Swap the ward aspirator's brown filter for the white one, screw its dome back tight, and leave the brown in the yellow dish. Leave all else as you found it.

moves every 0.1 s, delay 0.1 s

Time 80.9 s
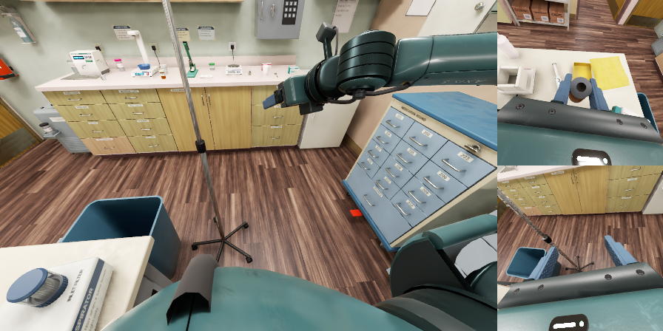C542 R520547359467556576592501540088e610509293 L306556199422561510512500599031e409540153

L476512509500505499500
L464519513500508499500
L459522515499509499500
L457524515499510500500
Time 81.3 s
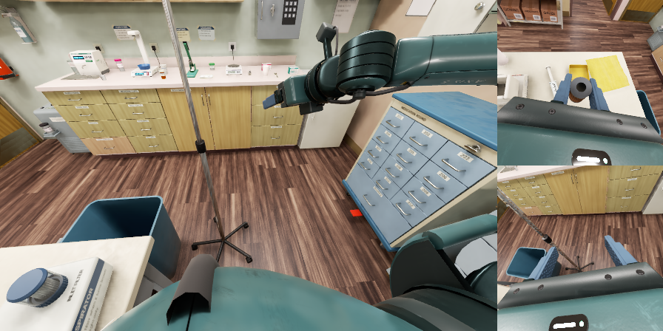C542 R520547359467556576592501540088e610509293 L295562203424562516521500598031e402540156

L457525515500510500500e466510526
L460530515500510499500e470514527
L466536514500509499500e473516527
L473540512500506500500e479516524
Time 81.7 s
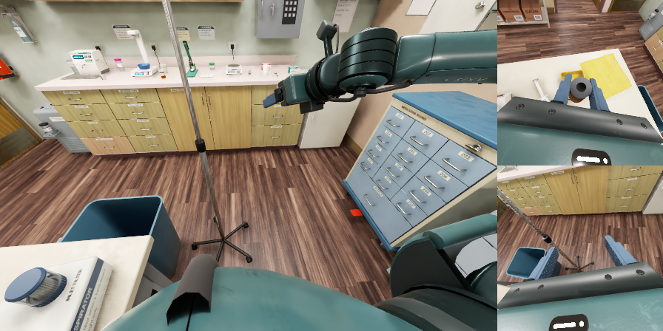C542 R520546359467556576592501540088e610509293 L278572209427563527534500594031e389543166

L480544510500504501500
L486547509500503501500
L490548508500503500500
L491548508500503500500
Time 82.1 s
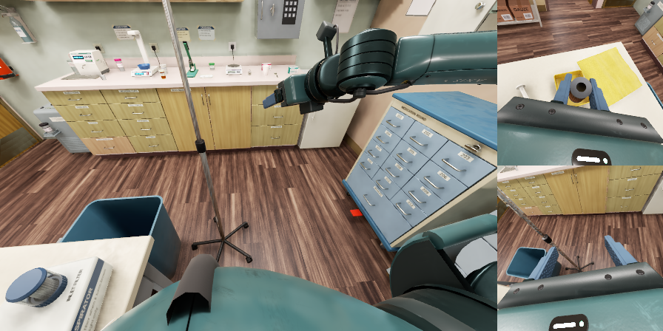C542 R520547359467556576592501540088e610509293 L270591213428563531539500592031e382550175

L492548507499503500500e490522521
L493544505e492524521
L496539503500501500500
L498534500
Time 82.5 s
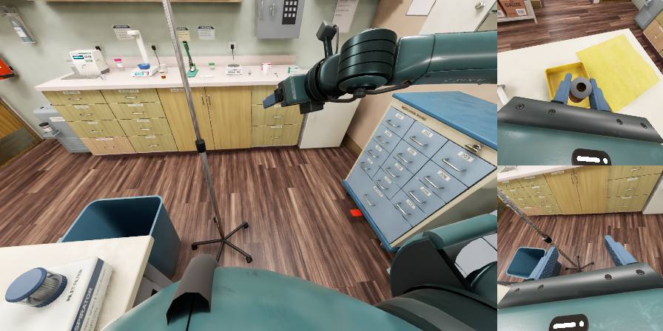C542 R520546359467556576592501540088e610509293 L267611216429563533542500591031e378558184

L500529499
L500522499
L501516499
L500508500
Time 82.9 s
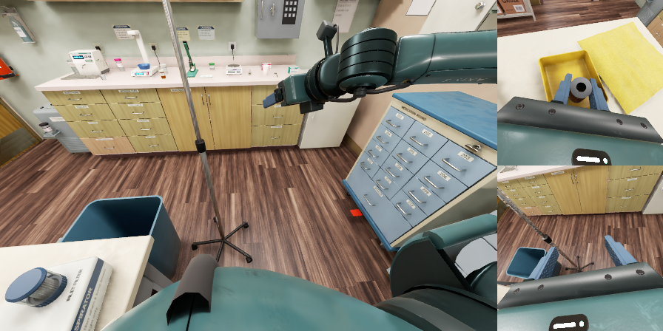C542 R520546359467556576592501540088e610509293 L267622216429563533542500591031e377565189

L500503500
hold
hold
L500502499e501506503
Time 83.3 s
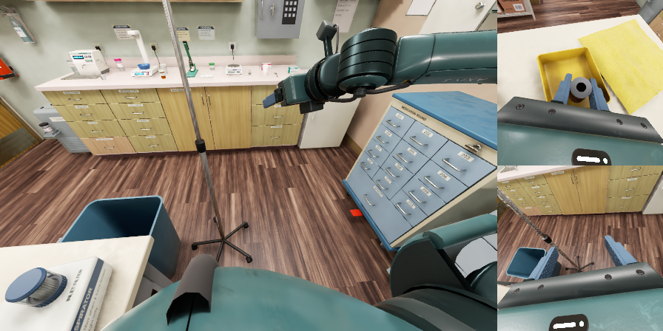C542 R520546359467556576592501540088e610509293 L267623216429563533542500591031e377567191

L500503499e502508504
L501504500
hold
hold
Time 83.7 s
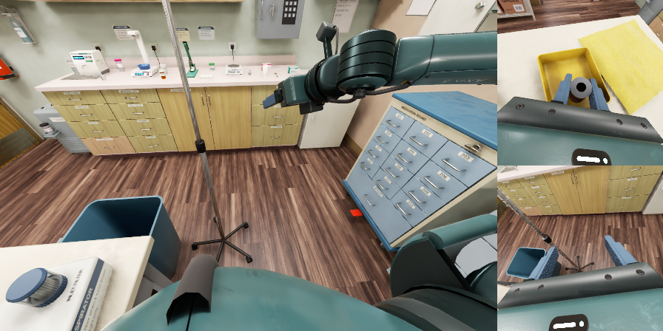C542 R520547359466556576592501540088e610509293 L267624216429562533542500591031e377569192

L500504499
hold
hold
L500502499500500499514
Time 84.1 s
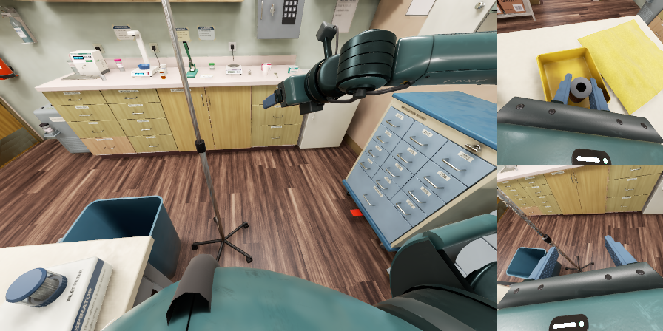C542 R520547359466556576592501540088e610509293 L266624216429562533543500590031e377569192

L500498499
L500486500
L501471501
L502462501
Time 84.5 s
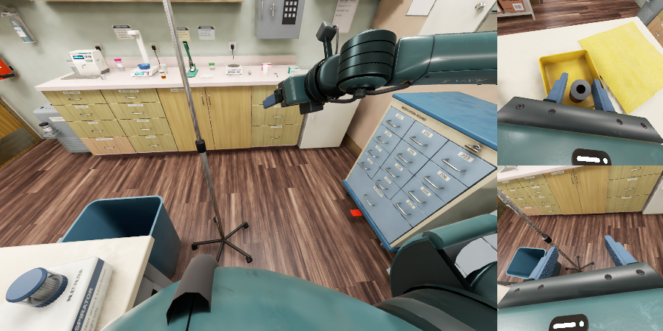C542 R520547359467556576592501540088e610509293 L267620216430563533543500590045e377567190

L502457500
L504453498500499500500e505477480
L507449495500498500500e508480479
L508447493500497500500
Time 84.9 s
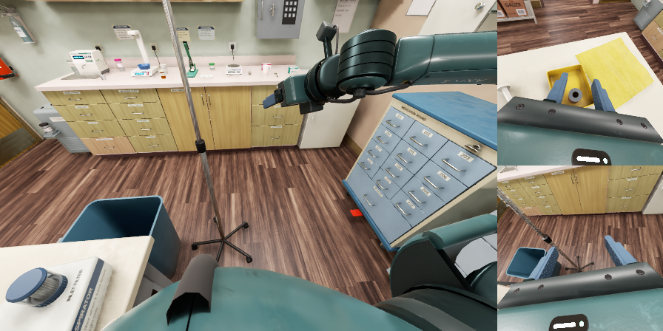C542 R520547359467556576592501540088e610509293 L268601215430563533542500591045e379557182

L509447492500497500500
L512449491500497500500
L517451489500496501521e513488481
L525456487500494501500
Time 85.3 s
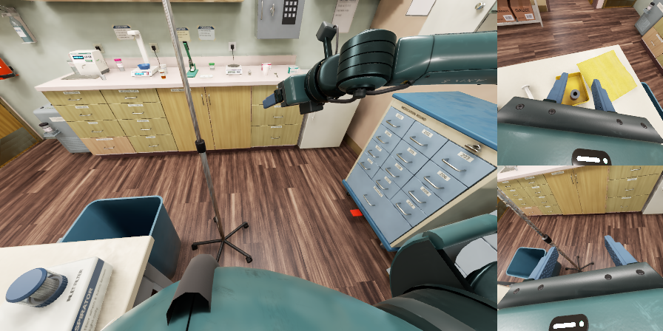C542 R520547359467556576592501540088e610509293 L273579211428563529538500593046e383549174

L531462485501491502500
L529472486501492501500
L523481489500494501500
L513491494500497500500
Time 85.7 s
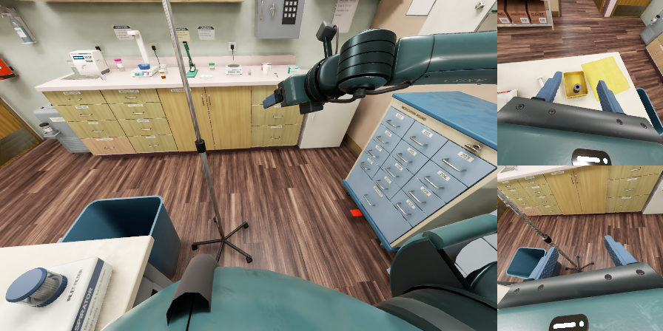C542 R520547359467556576592501540088e610509293 L284564206424562522528500596066e392544164

hold
L500500500
hold
hold
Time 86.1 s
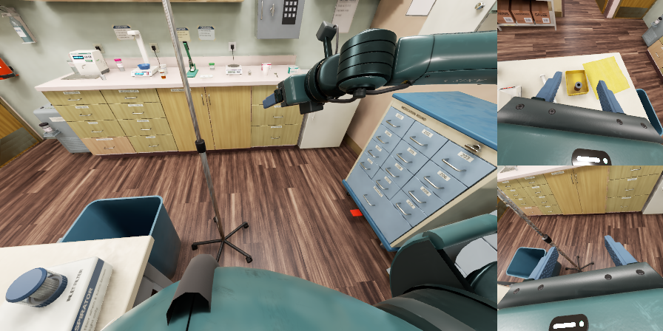C542 R520547359467556576592501540088e610509293 L287563205424562521526500596066e394543162

hold
L500501500
L500502500
hold
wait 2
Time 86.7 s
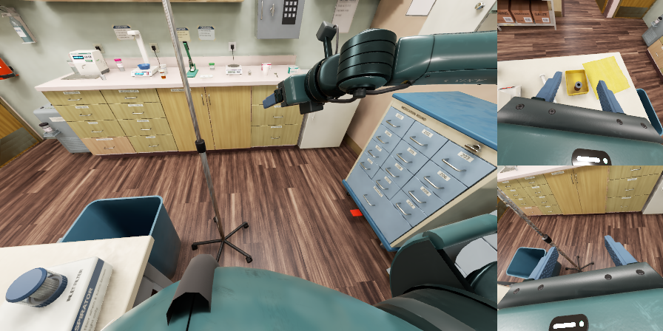C542 R520547359467556576592501540088e610509293 L287564205424562521526500596066e394544162

hold
hold
hold
hold
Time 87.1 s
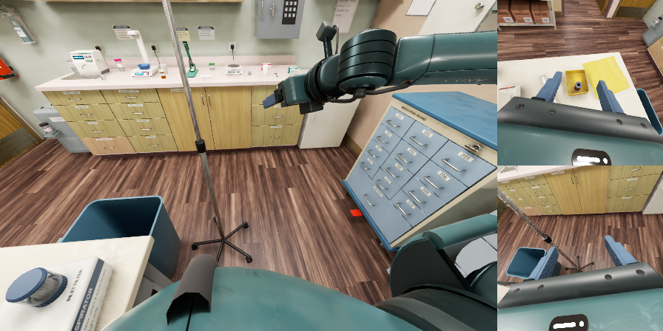C542 R520547359467556576592501540088e610509293 L287564205424562521526500596066e394544162

hold
hold
hold
hold
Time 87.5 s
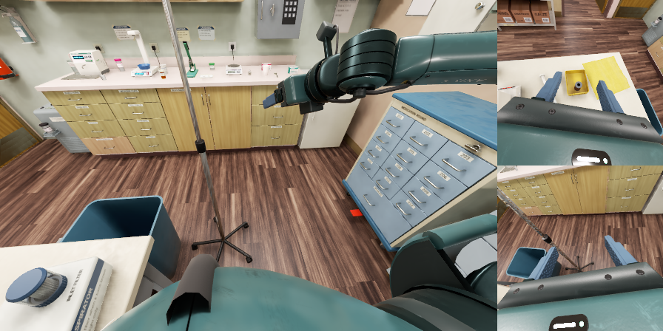C542 R520547359467556576592501540088e610509293 L287563205424562521526500596066e394544162

done
